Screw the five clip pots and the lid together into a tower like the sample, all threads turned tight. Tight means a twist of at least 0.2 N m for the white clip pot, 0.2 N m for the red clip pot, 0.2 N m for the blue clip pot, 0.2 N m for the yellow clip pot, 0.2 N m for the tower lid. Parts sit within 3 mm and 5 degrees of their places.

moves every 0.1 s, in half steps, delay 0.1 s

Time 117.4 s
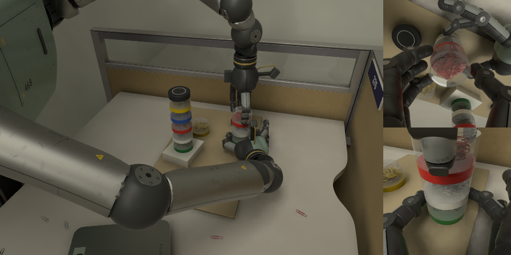C536 R531643436488519597599493514051t500464644i523578645m500533647r477577645e475590329 L531626437500600500511500401058t500541645i523472647m500464646r477474647e475526480

L498500498500382500500t500503500m500499500r500488500
L496500498500384500500t500500499r500493500e506516496
L498498500500384500500t500498500e504508494
L498498498500382500500t500497500e503502490
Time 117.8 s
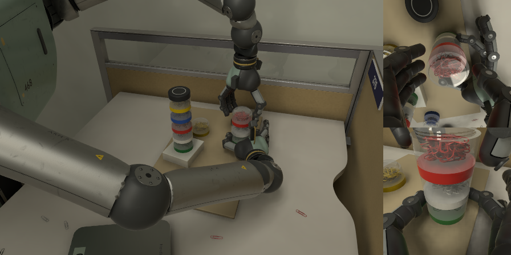C536 R531643436488519597599493514051t500464644i523578645m500533647r477577645e475590329 L531626437500600500583500444065t500545645i523463647m500461646r477462647e476531482

L498500500500382500500t500497500e504508494
L498498500500382500500t500497500e502502494
L498498500498384500500e503502492
L498498498500384500500e501500492
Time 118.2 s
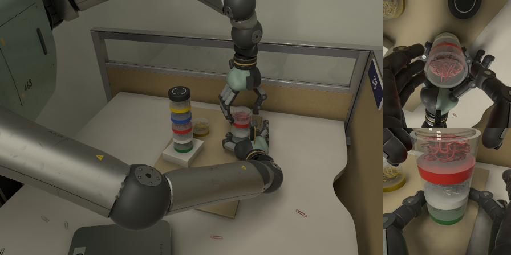C536 R531643436488519597599493514051t500464644i523578645m500533647r477577645e475590329 L532626437500600500598500519063t500542645i523462647m500462646r477461647e476531482

L498498498500382500500e502502494
L498498498500384500500e502502494
L498498500500384500500e502502494
L498498500500382500500e502506496
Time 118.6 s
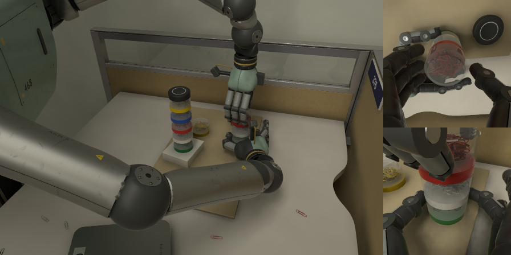C536 R531643436488519597599493514051t500464644i523578645m500533647r477577645e475590329 L532626437500600500549500587062t500541645i523462647m500462646r477461647e476531481

L498498500500382500500e502502494
L498500500500384500500e502502494
L498498498500384500500e504508494
L496498498500384500500e502506496
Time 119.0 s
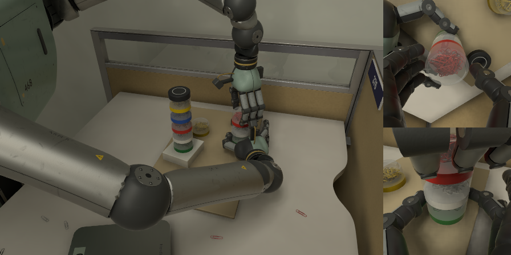C536 R531643436488519597599493514051t500464644i523578645m500533647r477577645e475590329 L532626437500600500464500593061t500541645i523462647m500462646r477461647e476531481

L496498500500390500500e502506498
L498498500500432500500
L498500500500474500500
hold
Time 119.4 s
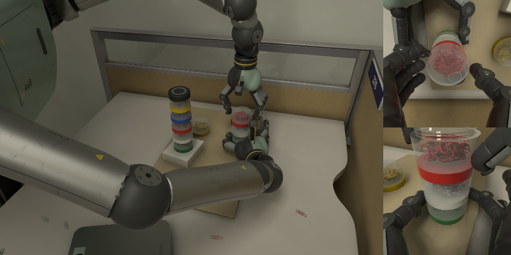C536 R531643436488519597599493514051t500464644i523578645m500533647r477577645e475590329 L532626437500600500408500539061t500541645i523462647m500462646r477461647e476532481

L498498500
Lt500498500i500502500m500502500r500502500
L498498500500504498500t500495500i500505500m500505500r500505500e500496496
L496498500500506498500e500492494
